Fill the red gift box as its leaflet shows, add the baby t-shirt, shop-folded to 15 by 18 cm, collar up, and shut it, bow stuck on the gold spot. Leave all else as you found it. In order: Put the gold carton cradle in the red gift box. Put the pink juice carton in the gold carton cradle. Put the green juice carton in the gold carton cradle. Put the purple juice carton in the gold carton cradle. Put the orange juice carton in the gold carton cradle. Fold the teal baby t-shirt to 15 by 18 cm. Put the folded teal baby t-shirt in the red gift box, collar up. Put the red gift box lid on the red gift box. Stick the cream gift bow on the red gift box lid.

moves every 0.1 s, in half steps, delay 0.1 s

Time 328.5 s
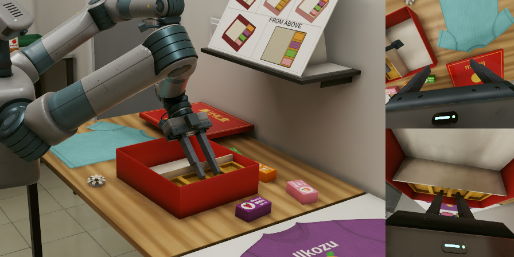C519 R514658612541571443581500558039e487567578 L485626700500600500458500591128e426574760

R494438500
R495440496502500501507
R497442492506500505500
R498444485512502508507
R499446477518502510500
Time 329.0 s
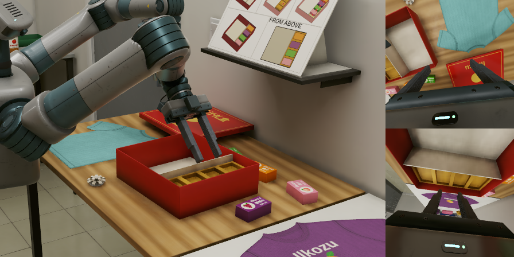C519 R513644612539574445581500558057e480561570 L485626701500600500458500591128e426574760

R499450470522504514507
R502452464527504518500e472522401
R502454459531504522507e470534394
R503454454536504523500e469544393
R501458456534504522504e467538407
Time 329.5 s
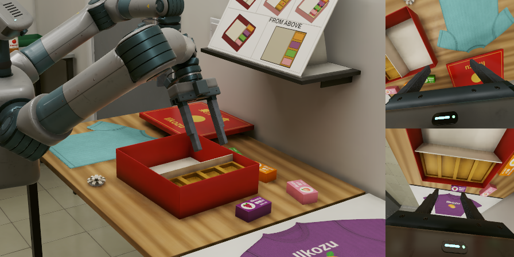C519 R514635605528587459583499556071e475563553 L485626700500600500458500591128e426574760

R500466460528504519500e466522430
R500476473519502514500e473506458
hold
hold
R497498500
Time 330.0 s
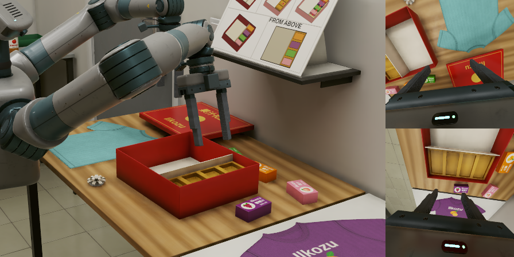C519 R515630598517595474584500554075e468568538 L485626700500600500458500591128e426574760

hold
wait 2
R498496499501502498500
R498496496
R499494492
R498492487503504500500
